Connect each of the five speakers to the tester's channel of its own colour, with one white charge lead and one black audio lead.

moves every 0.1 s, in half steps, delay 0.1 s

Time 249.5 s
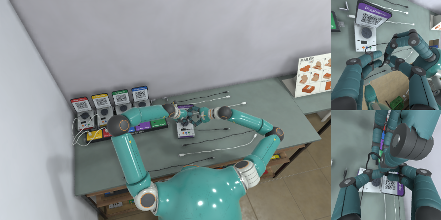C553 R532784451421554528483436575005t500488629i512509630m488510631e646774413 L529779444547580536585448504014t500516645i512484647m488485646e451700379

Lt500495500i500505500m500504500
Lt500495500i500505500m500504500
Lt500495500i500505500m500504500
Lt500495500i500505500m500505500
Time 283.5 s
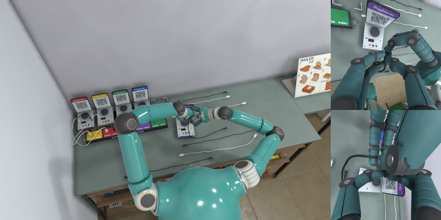C553 R532784451421555528483436575005t500488628i512509630m488510631e646773413 L531779443529589536591463518000t500505645i512491647m488499645e459698380

Lt500500498i500501498m500496499
Lt500509500i500494500m500487501
Lt500512500i500492500m500485501
Lt500512501i500491501m500485502
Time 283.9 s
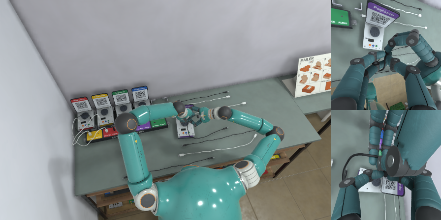C553 R532784451421555528483436575005t500488628i512509630m488510631e646773413 L531779443529589536591463518001t500510645i512489646m488492646e459698380

Lt500507501i500495501m500489501
Li500498500m500492500
Lm500495500
L500502500m500501500
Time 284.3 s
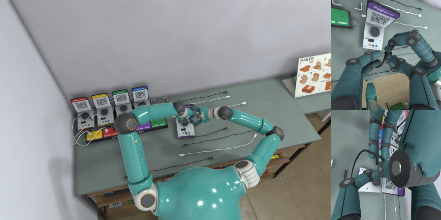C553 R532784451421555528483436575005t500488628i512509630m488510631e646773413 L531779443529589536591463518020t500519646i512483647m488480647e459698380

L502502502t500499500m500504500
L502504504t500494500i500505500m500505500
Lm500505500
L500500500t500494500m500505500
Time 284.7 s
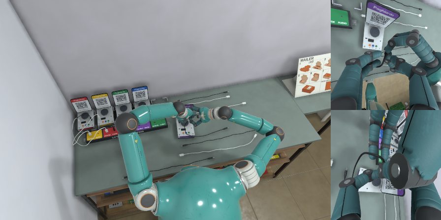C553 R532784451421555528483436575005t500488628i512509630m488510631e646773413 L531779443529589536591463518018t500517646i512483646m488482647e459698381

Lt500494500i500505500m500505500
Lt500494500i500505500m500505500
Lt500494500i500505500m500505500
Lt500494500i500505500m500505500
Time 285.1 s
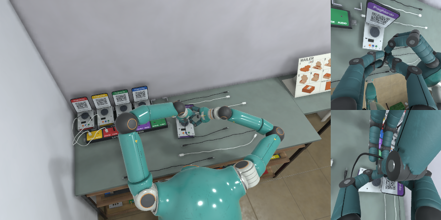C553 R532784451421555528483436575005t500488628i512509630m488510631e646773413 L531779443529589536591463518004t500510646i512489647m488487647e459698381

Lt500498500i500501500m500506500
Lt500500499i500500499m500506499
Li500500499m500506500
Lm500506500
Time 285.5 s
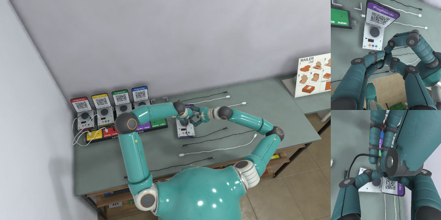C553 R532784451421555528483436575005t500488628i512509630m488510631e646773413 L531779443529589536591463518000t500508646i512490647m488493647e459698381

Lm500505500
Lt500496499i500503499m500503499
Lt500491496i500507497m500505496
Lt500489495i500508497m500507496
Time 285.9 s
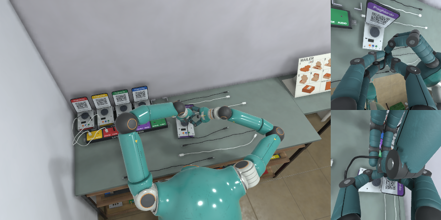C553 R532784451421555528483436575005t500488628i512509630m488510631e646773413 L531779443529589536591463518000t500508646i512490647m488497647e459698381

Li500508497
hold
Lt500490496i500508497
hold
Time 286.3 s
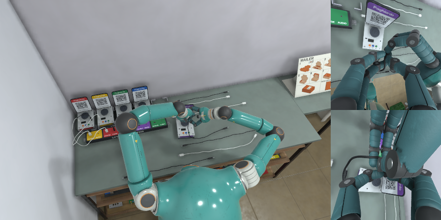C553 R532784451421555528483436575005t500488628i512509630m488510631e646773413 L531779443529589536591463518000t500506645i512491646m488499645e459698381

Lt500490495i500509497m500506497
Lt500489495
Lt500489494i500510496m500507497
hold
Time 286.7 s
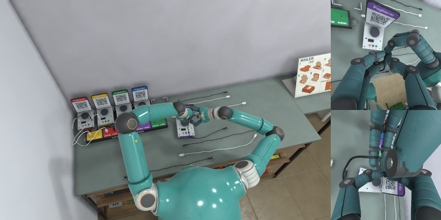C553 R532784451421555528483436575005t500488628i512509630m488509631e646773413 L531779443529589536591463518000t500506645i512491647m488499645e459698381

Rt500504498i500497499m500497499 Lt500488494i500511496
Rt500499500i500499500m500499500 Li500511495m500508496
Rt500498500i500501500m500502500 Lt500487493
Rt500497500i500503500m500503500
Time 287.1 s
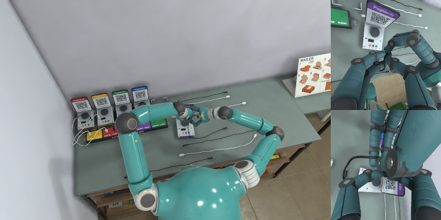C553 R532784451421555528483436575006t500486629i512510631m488510631e646773413 L531779443529589536591463518000t500505645i512491647m488499645e459698381

Rt500497500i500504500m500505500 Lm500508496
Rt500492500i500509499m500510499
Rt500494501i500508500 Li500512495
Lt500486493m500509496
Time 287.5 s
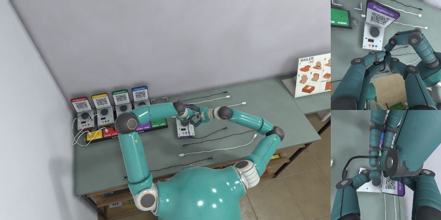C553 R532784451421555528483436575018t500481629i512515630m488516631e646773413 L531779443529589536591463518000t500505645i512491646m488499645e459698381

hold
Rm500501500 Lm500509495
Ri500501500 Lt500485492i500513494
Lm500510495
hold
Lt500484491i500514494m500510495
hold
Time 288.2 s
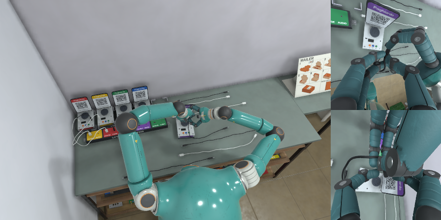C553 R532784451421555528483436575025t500478630i512520630m488521630e646773413 L531779443529589536591463518000t500505645i512491646m488500645e459698381

hold
Lt500483490i500515493m500511494 B499498500
B498493500
Lm500512494 B495486501
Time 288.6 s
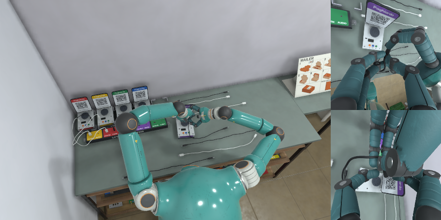C553 R532784451421555528482436575025t500478630i512520630m488521630e646773413 L531779443530589536591463518000t500505644i512491646m488500645e460698381

Lt500482490i500516493 B492479501
B491473501
Lm500512493 B490470501
B489468501
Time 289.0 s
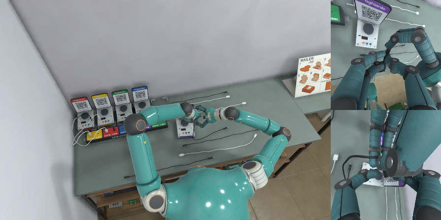C553 R542784450421555528482436575025t500478630i512520630m488521630e655773412 L542779442529589536591463518000t500504644i512491646m488500645e468698380

B489468501
B490471501
B491475501
B493481501
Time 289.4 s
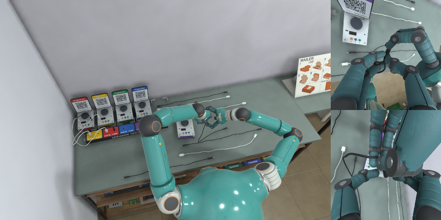C553 R558784448421555528482436575025t500478630i512520630m488521630e672773411 L557779440529589536591463518000t500505644i512491646m488500645e486698378

B495488501
B498495500
hold
hold
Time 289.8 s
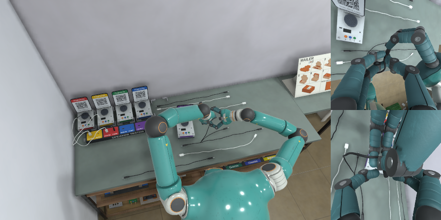C553 R561784448421555528482436575025t500478630i512520630m488521630e675773410 L560779440529589536591463518000t500504644i512491646m488500645e489698377

hold
hold
hold
hold
